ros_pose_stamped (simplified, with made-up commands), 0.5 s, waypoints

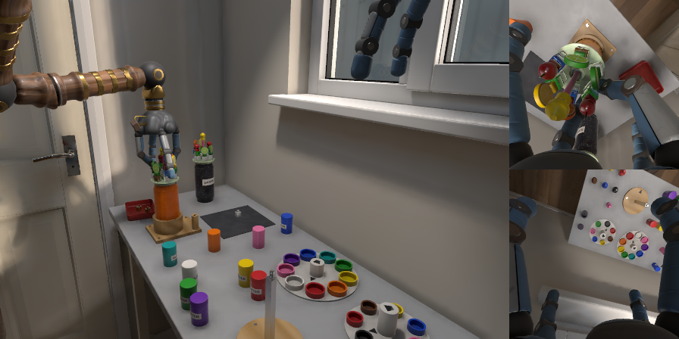R 585 65 527, 0 0 -100, 0 100 0, 195, tips 0 -110 179, 109 0 179, 0 109 179, -109 0 179. L 149 742 210, 3 -9 -100, -93 -36 0, 11, tips 0 15 178, 116 0 177, 0 -16 178, -116 0 177. Base. Camera 294 -323 528, 14 94 -30, 99 -14 1
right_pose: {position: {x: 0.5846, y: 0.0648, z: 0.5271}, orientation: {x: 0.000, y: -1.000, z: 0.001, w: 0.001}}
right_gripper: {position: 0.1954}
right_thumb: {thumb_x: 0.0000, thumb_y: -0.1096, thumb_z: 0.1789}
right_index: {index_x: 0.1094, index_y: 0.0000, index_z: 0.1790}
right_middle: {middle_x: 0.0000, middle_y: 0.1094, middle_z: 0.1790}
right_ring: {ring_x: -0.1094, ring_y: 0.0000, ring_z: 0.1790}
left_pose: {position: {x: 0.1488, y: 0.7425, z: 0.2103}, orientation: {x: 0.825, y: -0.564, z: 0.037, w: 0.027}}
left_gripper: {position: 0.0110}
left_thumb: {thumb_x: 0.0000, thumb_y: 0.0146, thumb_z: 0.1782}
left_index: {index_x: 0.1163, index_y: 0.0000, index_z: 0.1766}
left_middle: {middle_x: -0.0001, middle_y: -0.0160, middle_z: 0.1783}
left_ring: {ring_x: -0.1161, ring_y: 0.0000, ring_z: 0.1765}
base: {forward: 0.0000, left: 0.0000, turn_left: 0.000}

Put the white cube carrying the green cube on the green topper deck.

right_pose: {position: {x: 0.5845, y: 0.0644, z: 0.5272}, orientation: {x: 0.000, y: -1.000, z: 0.001, w: 0.001}}
left_pose: {position: {x: 0.1506, y: 0.7404, z: 0.2043}, orientation: {x: 0.825, y: -0.564, z: 0.041, w: 0.025}}
left_gripper: {position: 0.0000}
left_thumb: {thumb_x: 0.0000, thumb_y: -0.0111, thumb_z: 0.1603}
left_index: {index_x: 0.1168, index_y: 0.0000, index_z: 0.1759}
left_middle: {middle_x: 0.0000, middle_y: 0.0222, middle_z: 0.1497}
left_ring: {ring_x: -0.1157, ring_y: 0.0000, ring_z: 0.1767}
base: {forward: 0.0001, left: 0.0001, turn_left: 0.000}
